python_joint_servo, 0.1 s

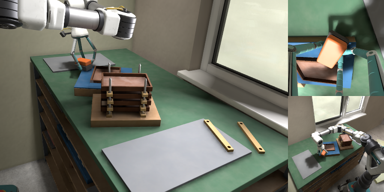R joints 70 68 -63 99 -104 108 -114, 459 -403 858, -15 -19 -97, 79 -62 -1, 37, tips 0 -40 198, 6 16 194, -3 17 193. Torso joints 295. Base. Camera -738 -484 1290, 88 -17 -44, -15 -99 8
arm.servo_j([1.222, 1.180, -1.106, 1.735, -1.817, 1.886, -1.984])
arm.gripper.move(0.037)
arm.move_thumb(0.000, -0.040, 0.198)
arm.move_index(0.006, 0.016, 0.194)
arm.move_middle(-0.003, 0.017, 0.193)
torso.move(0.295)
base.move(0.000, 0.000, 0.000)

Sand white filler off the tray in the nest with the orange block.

arm.servo_j([1.234, 1.172, -1.116, 1.697, -1.847, 1.911, -1.989])
arm.gripper.move(0.022)
arm.move_thumb(0.000, -0.005, 0.190)
arm.move_index(-0.009, -0.003, 0.185)
arm.move_middle(0.005, -0.006, 0.187)
